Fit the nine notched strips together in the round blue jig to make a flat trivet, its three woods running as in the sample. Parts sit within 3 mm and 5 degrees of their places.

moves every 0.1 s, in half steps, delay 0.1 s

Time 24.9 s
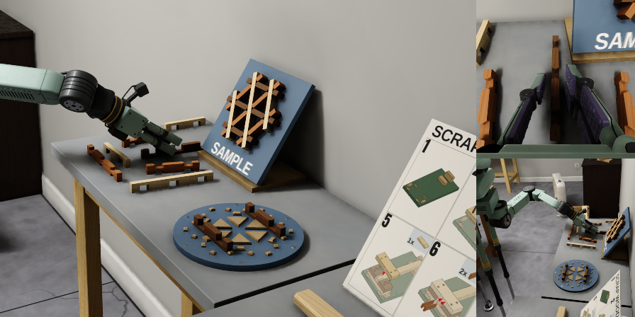C522 R467643625572557539547500412025e333606606

hold
hold
hold
hold
hold
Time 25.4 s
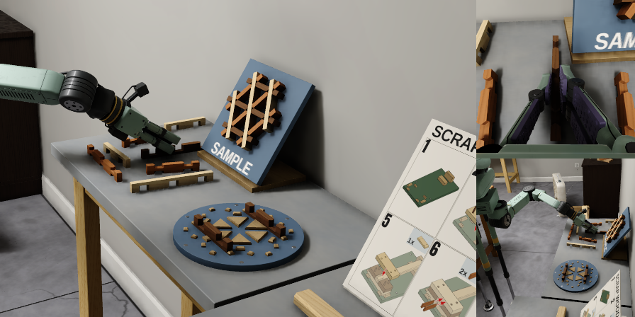C522 R467643625572557539547500412011e333606606

hold
hold
R498464499e500464496
R496428496
R479418476499508502500
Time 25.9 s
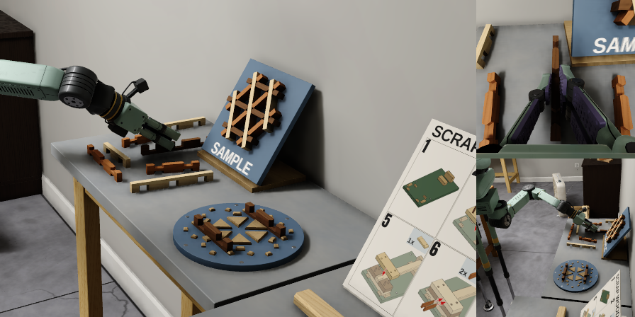C522 R467639625573557539547500412011e332603606

R462436456500516500500
R446460439500524500500
R434478426500530500500
R428486421498532499500e412494449
R427488418498532499500
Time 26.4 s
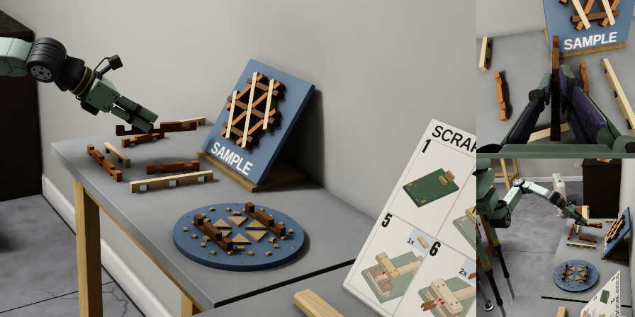C522 R454626610578557526531501405011e318593598

R431488414500534500500
R444488411500536500500
R462490411498538499500
R480494411497538501500
R503498414499538502500
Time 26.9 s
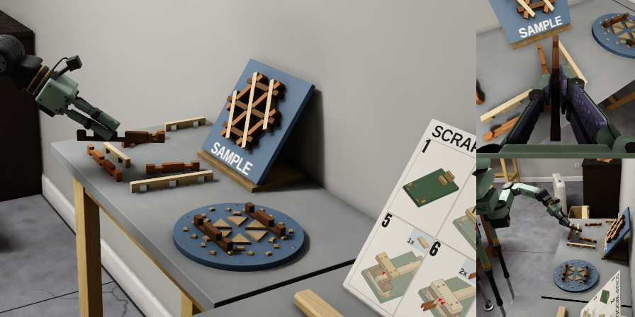C522 R439623587582557500500500400011e300599587

R527500415500540500500
R553504421500540500500
R572506429500536500500
R583508437500532500500
R589508444498532499500
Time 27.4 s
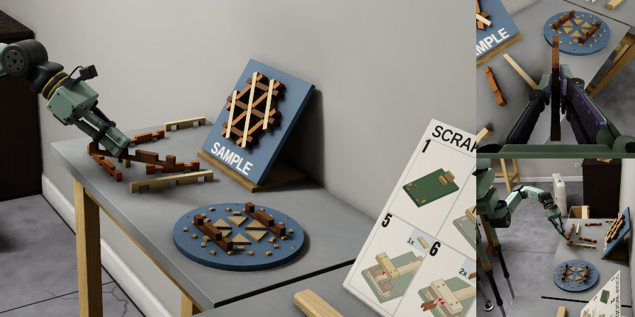C522 R451623567577557473466500406011e314605598

R593508444498530499500
R595510445501530498500
R592508446501530498500
R591508447500528500500
R593510448500528500500
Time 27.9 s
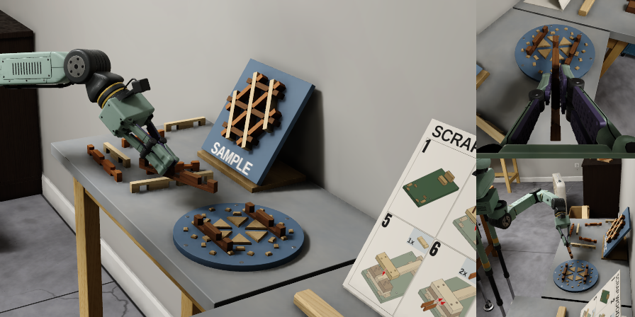C522 R476625552566557451441500420011e348607610

R593510448501528498500
R591508447499528497500
R589510448498528499500
R573526456500528500500
R551540470500524500500
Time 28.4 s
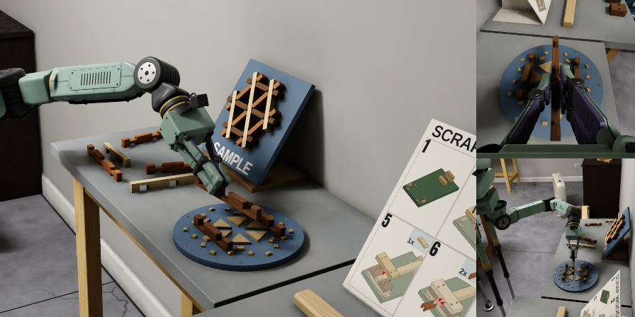C522 R500628538550557435421499439011e383613607

R527530487500516500500
R508510497
hold
hold
hold
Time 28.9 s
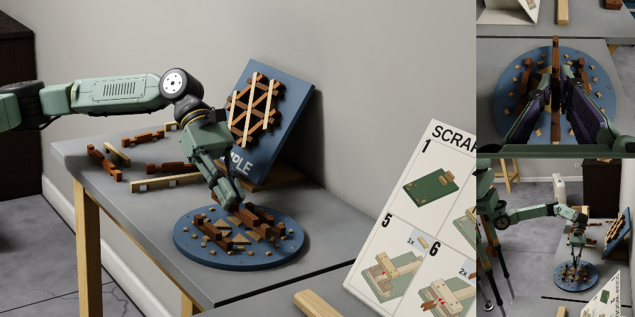C522 R505633535543557430415499447011e394618604

R500500500
R500506500
R500516500
R502522501
R500524500
R500524500
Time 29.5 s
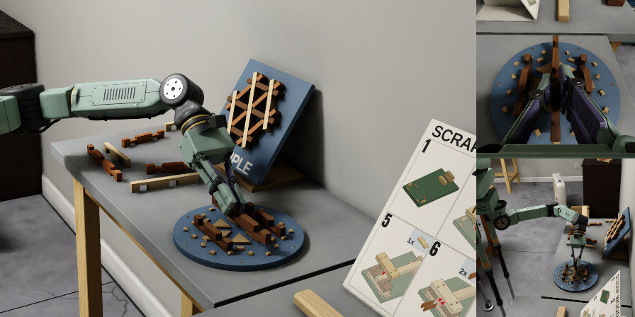C522 R505637535544557430415499447011e394619604

R500522500
R500516500
R500508500
hold
hold
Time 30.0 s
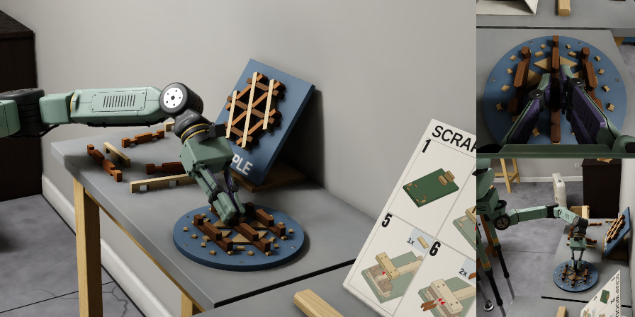C522 R505640535544557430416499447011e393622604

R500502500500500500510
R500502500500500500504
hold
hold
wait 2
R498464504
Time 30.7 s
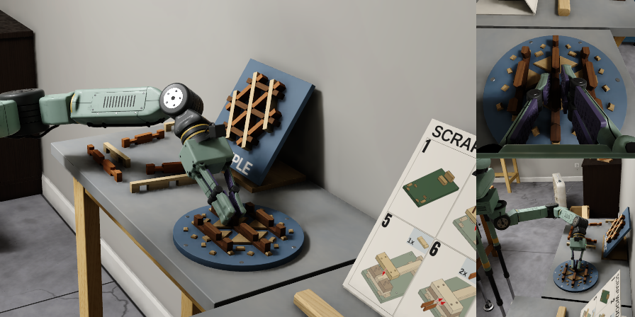C522 R505641535544557430416499447015e393622604

R496428509500498500515
R486428529500488500500
R477452551500476500500
R469476571500466500500
R461490581500462500500
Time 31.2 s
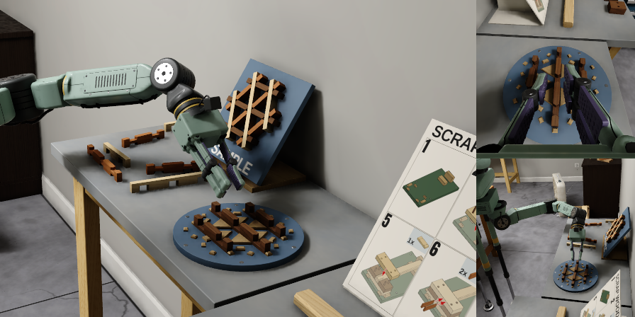C522 R502628541550557435421499439028e388614606

R459498587500460500500
R460498588500460500500
R460498588500460500500
R458500588500460500500
R459500587502462501500
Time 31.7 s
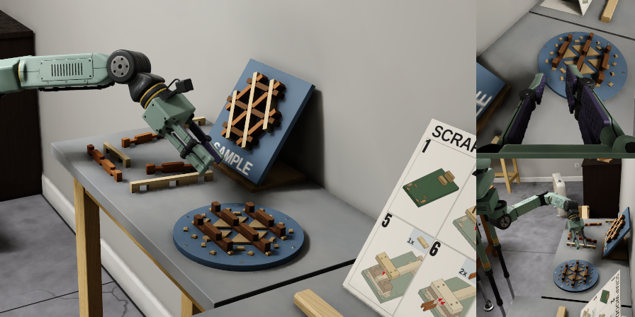C522 R492626563570557457448499415030e362607610

R459500587502462501500
R459502587500460500500
R459502587500460500500
R459504587502460501500
R459504587502462501500
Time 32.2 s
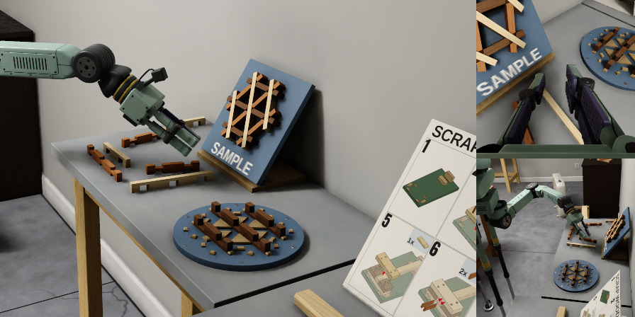C522 R481627587581557485482500402030e342597608

R459504587500462500500
R458504588500460500500
R457506586500460500500
R456508588500458500500
R455508589499458502500
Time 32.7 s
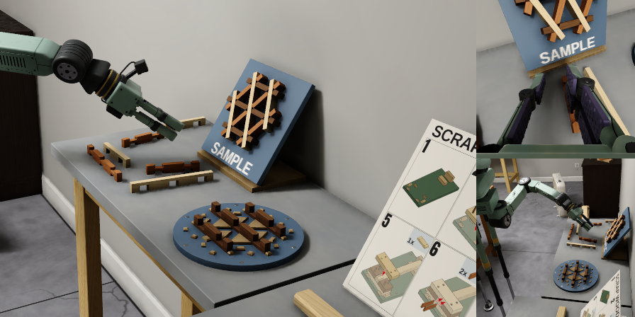C522 R470628610581557514517500402030e329589602

R458506588501460503500e486496493
R459508587502460501500e491500496
R456508588500460500500e492506498
R454508587500460500500e496508500
R457508581500462500500e499508502
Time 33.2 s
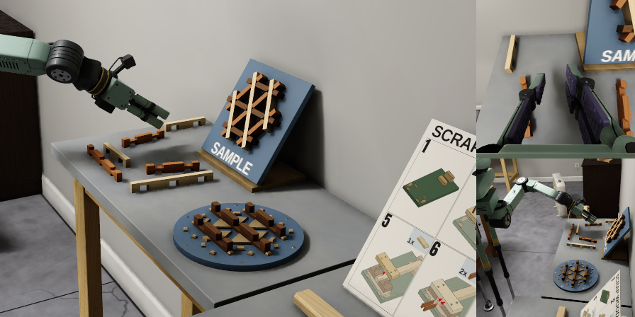C522 R458630633570558542552500414030e325589600

R476506548500476500500
hold
R500500500
hold
R500504500
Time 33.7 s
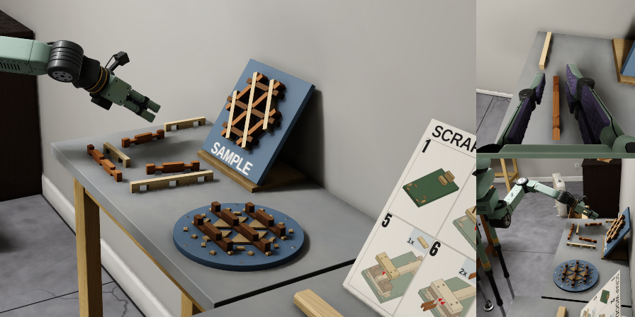C522 R452631644561558554566500425030e325590601

R501522498
R500540496
R500544496
R501536498
R500532500
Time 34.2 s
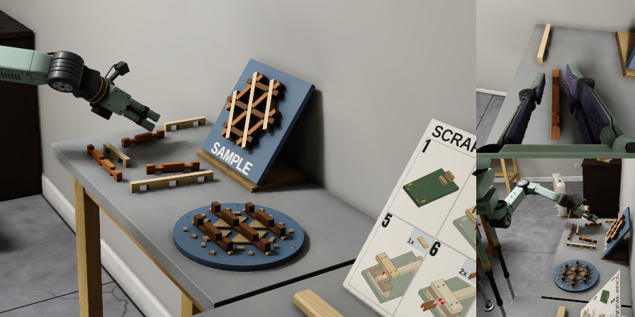C522 R452638644561558554566500425030e325595602

R500530500e503516504
R501518498
hold
hold
R499500502500500500470
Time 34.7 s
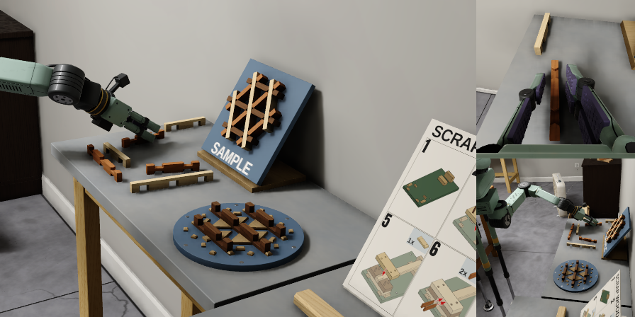C522 R452643644561558554566500425030e325598603

hold
hold
hold
hold
hold
hold
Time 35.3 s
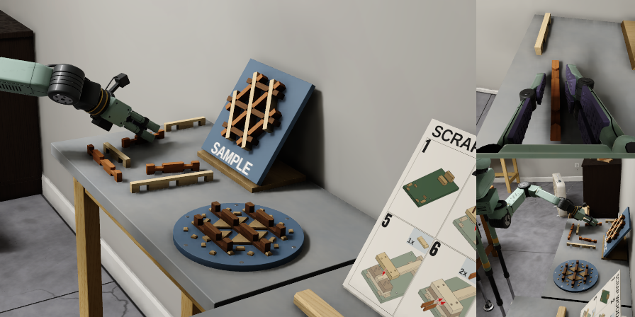C522 R452643644561558554566500425026e325598603

hold
hold
hold
hold
hold
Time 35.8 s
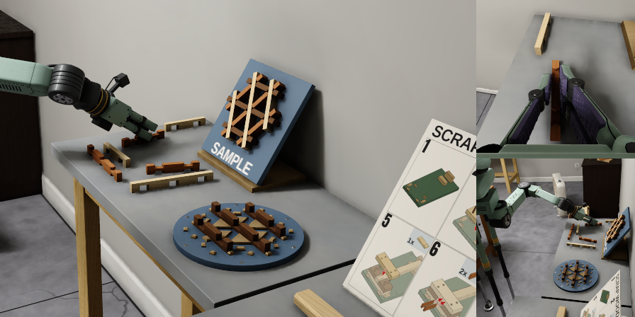C522 R452643644561558554566500425011e325598603

hold
hold
R501464498
R504430493
R513424473500504500500e512442490
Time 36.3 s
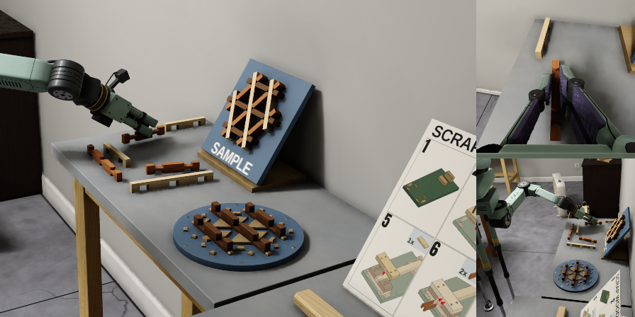C522 R452639644561557554566500425011e325597602

R527438451500508500500
R542464429502514501500
R552484414500516500500
R553494408500518500500e538490510
R553494408500518500500e542488510
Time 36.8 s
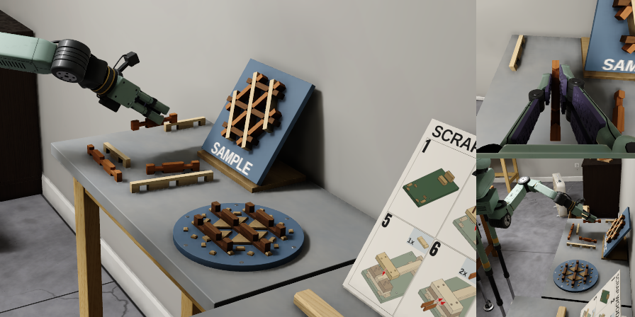C522 R462627627567557548558500419011e330587602

R552494410500518500500e546490510
R552496410500518500500e551492510
R553498408500518500500e553494511
R553498408498518499500e558494509
R553498408498518499500
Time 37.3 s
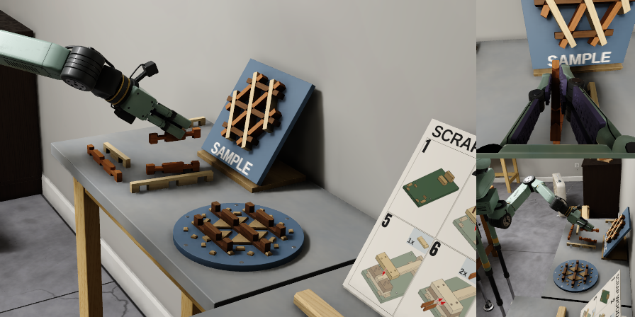C522 R476626602573557536544500410011e343585605

R553498408500518500500
R551500407500518500500
R551502407500518500500e572494498
R552504410500518500500e573496497
R553504408500518500500e577498494
